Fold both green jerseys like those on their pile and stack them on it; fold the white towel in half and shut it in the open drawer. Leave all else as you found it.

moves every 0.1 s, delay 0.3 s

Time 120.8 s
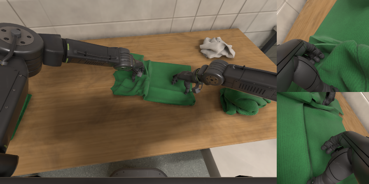C555 R553631351500600500437500578064t512501605i518578606m503578605r489578603l477580590e619565284 L502632371499600501449500414064t512499604i517423605m503423605r490422603l477421590e434551315 E500555

Rt500509500i500496500m500497500
Rt501516500i499493500m500495500
Ri500493500m500495500r500497500l500497501 Lm501499500
Rt501508500m500495500r500495500l500496500
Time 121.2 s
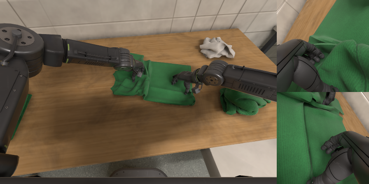C555 R553632351500600500437500578064t512501605i518578606m503578605r489576603l477578591e619565284 L502632371499600501449500414064t512499604i517423605m503423605r490422603l477421590e434551315 E500555

Ri500496499m500495499r500492500l500493500
Rt500501499m500495499r500492500l500492500
Rt500500499i500498500m500496500r500493500l500494500 L498501499
R499501499i500498500m500496500r500495499l500495500 L496501498
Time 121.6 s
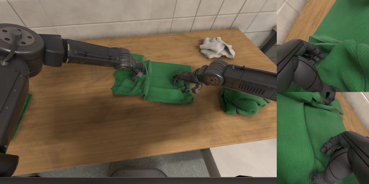C555 R553632351500600500437500578046t513513605i518571606m503573605r489573603l477574592e619565284 L502632371499600501449500414064t512499604i517423605m504422605r490422603l477421590e434552315 E500555

R499500498 L492501496m500500499
R499500497501499500500m500498500r500498500l500498500 L488501494500499500500
R499500497501498500500r500498500l500498500 L485501493
R499501497 L483501492500499499500m499500500
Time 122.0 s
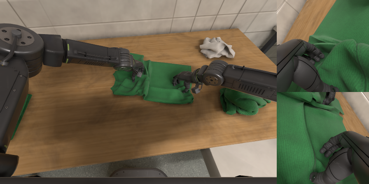C555 R553632351500600500438500578042t513513604i518568605m503568605r489564602l477565592e619565284 L501632371499600501449500414064t513499604i517423605m504422605r490422603l477421590e434551315 E500555

R499501496500498500500m500499500 L481501490500499499500t499501500
R499500495500497500500 L481501489t499502500
R498500495500497500500 L481501489500498500500
R498501495500497500500i500499500r500499500 L481501489t499502500
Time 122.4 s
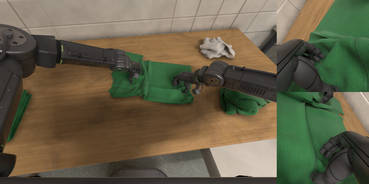C555 R553632351500600500436500577039t512514604i518567605m503566605r489561602l477563592e619565283 L497632368499600501450500414063t514498604i517423605m503422605r490422603l477421590e428551313 E500555

R498501495 L482501489
R498500494500497500500l500499500 L482501488499499499500
R498500494 L482501488t499501500
R498501494501497500500 L483501488
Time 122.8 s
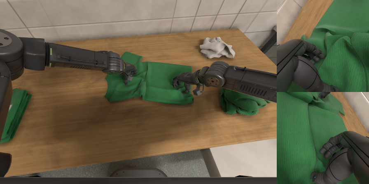C555 R553632349500600500434500575039t512514604i518567605m503565605r489561602l477562592e619565283 L491632365499600500451500413064t513499604i517423605m503422605r490422603l477421590e423551312 E500555

R497501494 L484501487500499500500t499501500
R497500494500497500500 L484501487500498500500
R497500494500497501500 L484501487
R498501494500497501500 L484502487
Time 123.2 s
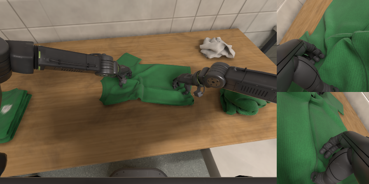C555 R552632347500600501431500573038t512514604i518566605m503565605r489560602l477562592e620565282 L485632361500600500452500412064t513499605i517423605m503422605r490422603l477421590e415551308 E500555

R498501494 L484502486500499500500
R497501493500498500500 L485501486500498500500m500501501
R496500492500497500500 L485501485
R495500492500497500500 L486501485
